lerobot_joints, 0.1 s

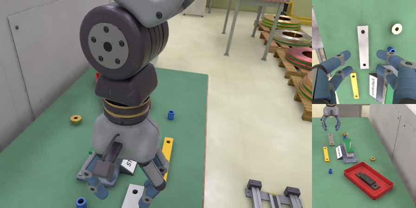R joints 12 12 137 1 31 -11, 656 -70 97, 0 1 -100, 100 -1 0, 51, tips 19 -34 146, 18 33 146, -18 33 146, -18 -33 146. Torso joints 340. Base. Camera 578 185 433, 13 -83 -54, -98 -19 6
{"j1.pos": 11.6, "j2.pos": 11.8, "j3.pos": 136.6, "j4.pos": 0.7, "j5.pos": 31.5, "j6.pos": -11.3, "grip.pos": 40, "thumb_x.pos": 18.9, "thumb_y.pos": -33.5, "thumb_z.pos": 146.1, "index_x.pos": 18.4, "index_y.pos": 33.0, "index_z.pos": 146.1, "middle_x.pos": -18.4, "middle_y.pos": 33.2, "middle_z.pos": 146.1, "ring_x.pos": -18.4, "ring_y.pos": -33.1, "ring_z.pos": 146.1, "t1.pos": 339.6, "forward.pos": 0.0, "left.pos": 0.0, "turn_left.pos": 0.0}

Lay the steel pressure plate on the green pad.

{"j1.pos": 11.7, "j2.pos": 17.7, "j3.pos": 138.1, "j4.pos": 0.9, "j5.pos": 24.0, "j6.pos": -11.7, "grip.pos": 40, "thumb_x.pos": 18.9, "thumb_y.pos": -34.0, "thumb_z.pos": 146.6, "index_x.pos": 18.4, "index_y.pos": 32.9, "index_z.pos": 146.2, "middle_x.pos": -18.4, "middle_y.pos": 34.0, "middle_z.pos": 146.1, "ring_x.pos": -18.4, "ring_y.pos": -33.9, "ring_z.pos": 146.1, "t1.pos": 339.6, "forward.pos": 0.0, "left.pos": 0.1, "turn_left.pos": 0.0}
